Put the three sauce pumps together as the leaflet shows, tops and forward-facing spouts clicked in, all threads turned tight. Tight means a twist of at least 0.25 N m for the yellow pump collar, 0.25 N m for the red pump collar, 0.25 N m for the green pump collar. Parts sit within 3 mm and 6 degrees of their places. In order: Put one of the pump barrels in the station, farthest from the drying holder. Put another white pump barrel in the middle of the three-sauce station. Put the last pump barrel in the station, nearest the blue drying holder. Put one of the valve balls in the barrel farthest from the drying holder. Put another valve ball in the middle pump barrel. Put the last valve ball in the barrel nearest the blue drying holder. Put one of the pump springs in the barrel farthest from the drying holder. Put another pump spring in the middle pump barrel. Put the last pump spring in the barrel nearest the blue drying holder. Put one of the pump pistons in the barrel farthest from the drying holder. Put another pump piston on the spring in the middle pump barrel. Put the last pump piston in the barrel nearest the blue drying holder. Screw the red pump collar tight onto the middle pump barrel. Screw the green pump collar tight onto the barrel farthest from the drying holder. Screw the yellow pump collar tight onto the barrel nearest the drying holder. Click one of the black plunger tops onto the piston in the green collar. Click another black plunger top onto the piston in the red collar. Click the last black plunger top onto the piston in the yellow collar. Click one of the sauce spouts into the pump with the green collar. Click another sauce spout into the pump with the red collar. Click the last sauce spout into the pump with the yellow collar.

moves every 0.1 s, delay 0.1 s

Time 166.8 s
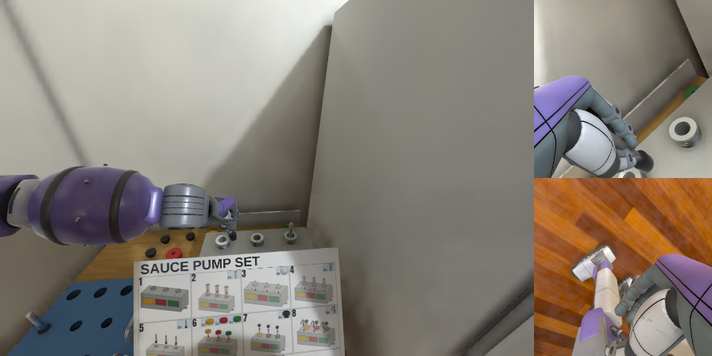C527 R549719188474551582475579444029t515525624i521569625m504569626r488570622e573601168 L482590349504598521481522404002t515462624i524446626m506444625r490458556e402533290

L537503513
L526510510502500500500
L515513506
L507512502
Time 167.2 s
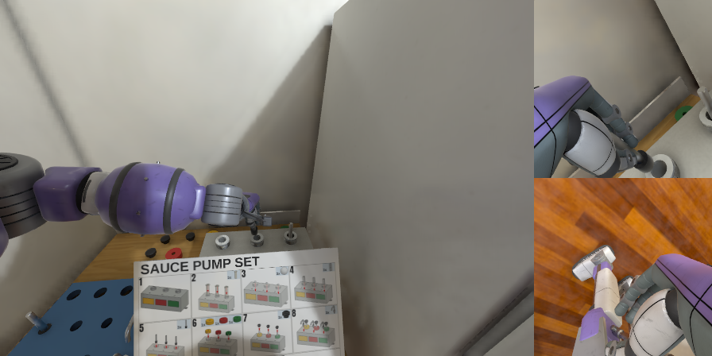C527 R549719188474551582475579444029t515525624i521569625m504569626r488570622e573601168 L496592354504597525481525405002t515462624i524446626m506444625r490458556e416534300

L502507501
L500503500
hold
hold
hold
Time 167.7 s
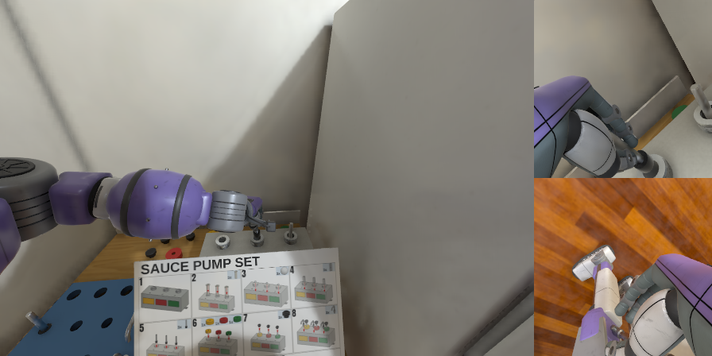C527 R549719188474551582475579444029t515525624i521569625m504569626r488570622e573601168 L497595354505597525481526405002t515462624i524446626m506444625r490458556e418536301

L500501500
L500502500
L500504500
L500504500
L500504499
